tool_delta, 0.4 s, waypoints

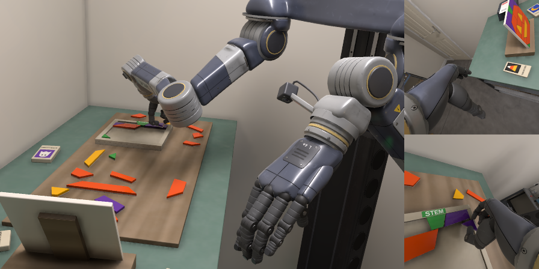R -106 473 1335, -1 100 0, 78 0 62, 10, tips 17 29 107, 18 63 107, 6 44 64, -10 42 58, -21 41 53. L 123 319 491, 0 100 0, 80 0 60, 96, tips 15 12 123, 21 -106 124, 4 -106 125, -13 -107 122, -28 -104 102. Base. Camera 517, 2 35 94, 100 -7 0

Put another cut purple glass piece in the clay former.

R499499502499499500497t500502499i500498499m500500501r500501500l500500500 L501500500500500500500 B500500500
